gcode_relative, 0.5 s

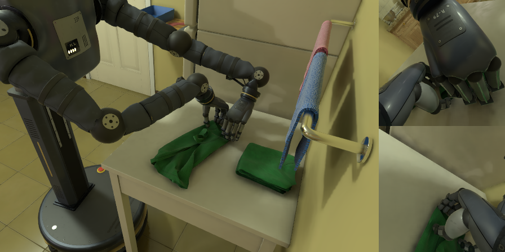R 550 148 817, 6 -7 -100, 47 88 -3, 35, tips 14 22 124, 21 71 125, 4 72 125, -12 72 122, -28 74 109. L 628 109 817, -2 -2 -100, 35 94 -3, 35, tips 15 -22 124, 21 -72 125, 4 -72 125, -12 -72 122, -28 -74 110. Base. Camera 698 -656 1422, -23 76 -61, 95 31 4

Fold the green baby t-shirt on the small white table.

T1 G91 G1 X-0.1 Y0.2 Z-1.6 A0.0 B0.0 C0.0 S21.5
T1 M100 (thumb) 1.0 13.1 -2.1
T1 M100 (index) 0.0 -5.8 -1.1
T1 M100 (middle) 0.0 -4.1 -1.0
T1 M100 (ring) 0.0 -6.1 0.0
T1 M100 (little) 0.1 -5.7 0.0
T2 G91 G1 X0.0 Y0.1 Z-0.9 A0.0 B0.0 C0.0 S21.5
T2 M100 (thumb) 1.2 -13.8 -2.0
T2 M100 (index) -0.4 6.2 -0.3
T2 M100 (middle) 0.1 3.2 -0.1
T2 M100 (ring) 0.0 5.0 0.0
T2 M100 (little) -0.2 5.3 0.0
